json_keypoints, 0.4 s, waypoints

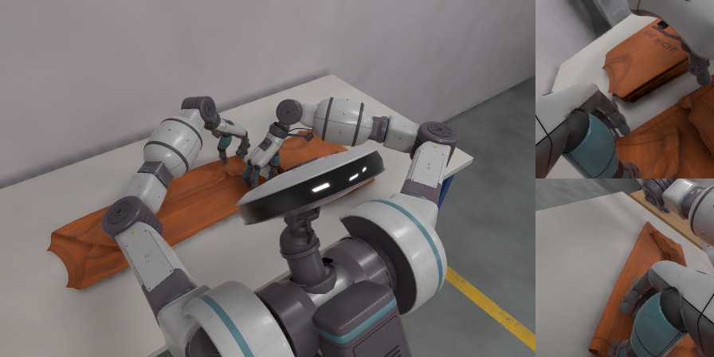R 649 -274 841, 0 0 -100, -2 100 0, 45, tips 21 25 153, 30 90 155, 6 91 154. L 817 -266 843, 0 1 -100, -3 100 1, 45, tips 21 -25 153, 30 -91 155, 6 -90 154. Base. Camera -195 379 1792, 59 -47 -66, -59 -80 4
{"right": {"points": [649.5, -274.1, 960.9, 650.1, -306.6, 840.9, 648.5, -241.7, 840.9], "thumb": [21.4, 25.2, 153.2], "index": [30.2, 90.3, 154.7], "middle": [5.5, 90.7, 154.1]}, "left": {"points": [817.6, -267.8, 962.9, 816.2, -233.7, 843.3, 818.3, -298.9, 842.5], "thumb": [20.9, -24.9, 153.1], "index": [29.5, -90.7, 154.9], "middle": [5.7, -90.4, 154.1]}, "base": [0.0, 0.0, 0.000]}

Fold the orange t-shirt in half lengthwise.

{"right": {"points": [649.8, -274.2, 948.0, 650.5, -306.8, 828.0, 648.8, -241.8, 828.0], "thumb": [21.6, 25.4, 153.2], "index": [30.2, 90.4, 154.7], "middle": [5.6, 90.4, 154.0]}, "left": {"points": [813.8, -266.5, 951.1, 813.6, -232.4, 831.5, 815.2, -297.6, 830.7], "thumb": [21.4, -24.4, 152.9], "index": [29.5, -90.9, 154.1], "middle": [5.7, -91.2, 154.3]}, "base": [0.1, 0.0, 0.000]}
